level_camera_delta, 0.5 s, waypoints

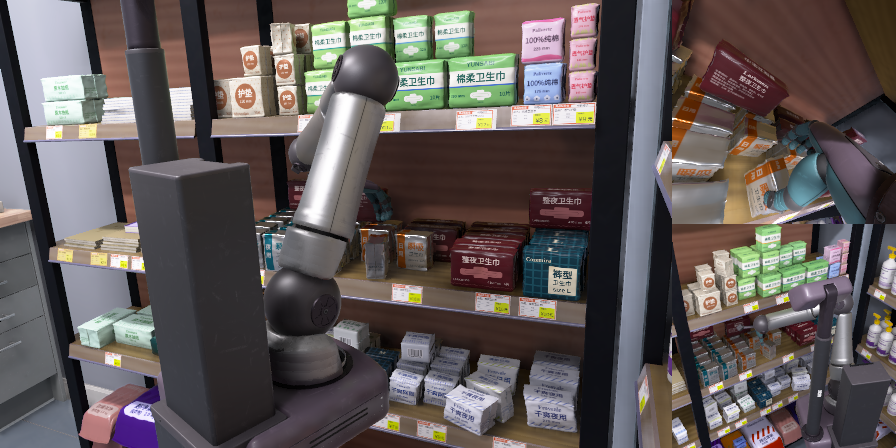R 51 316 1238, 20 98 5, 79 -19 58, 73, tips 15 3 124, 21 91 125, 4 91 125, -12 92 122, -27 90 109. Base. Camera 1330, -2 25 97, 100 7 0

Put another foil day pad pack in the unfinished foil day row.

R502497490533564494499t500500500i500500500r500499500l499503498 B500500500
